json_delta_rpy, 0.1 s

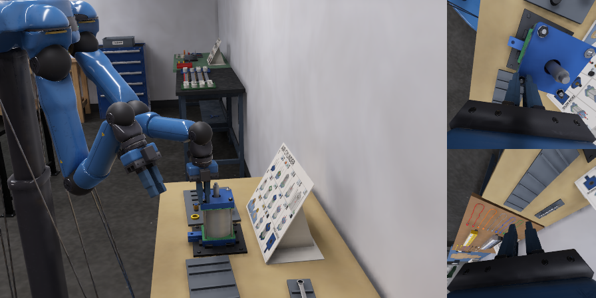R 383 -470 332, 39 -33 -86, 64 77 -1, 19. L 506 -215 185, 0 0 -100, 98 20 0, 12. Base. Camera 504 -1656 843, 5 95 -32, 100 -6 -3

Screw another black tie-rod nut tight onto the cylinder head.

{"left": {"rotation": {"roll": 0.0, "pitch": 0.0, "yaw": -7.1}, "grip": 0.00}}
